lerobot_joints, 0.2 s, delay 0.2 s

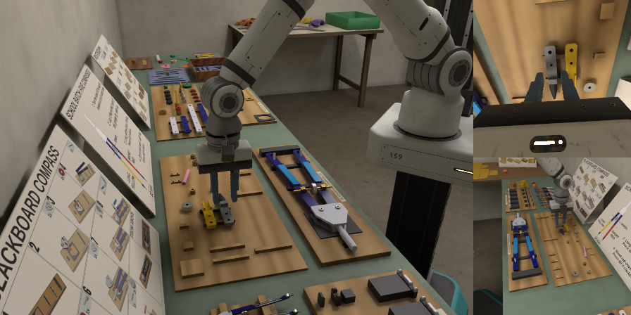R joints 32 44 95 0 41 101, 547 -307 53, 1 0 -100, 72 -69 0, 29. Torso joints 505. Base. Camera 1147 132 511, -74 -50 -44, -55 83 -1
{"j1.pos": 32.3, "j2.pos": 43.8, "j3.pos": 95.4, "j4.pos": 0.4, "j5.pos": 40.6, "j6.pos": 101.1, "grip.pos": 26, "t1.pos": 505.0, "forward.pos": 0.0, "left.pos": 0.0, "turn_left.pos": 0.0}

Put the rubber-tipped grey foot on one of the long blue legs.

{"j1.pos": 32.3, "j2.pos": 44.7, "j3.pos": 95.4, "j4.pos": 0.4, "j5.pos": 39.7, "j6.pos": 101.1, "grip.pos": 27, "t1.pos": 505.0, "forward.pos": 0.0, "left.pos": 0.0, "turn_left.pos": 0.0}
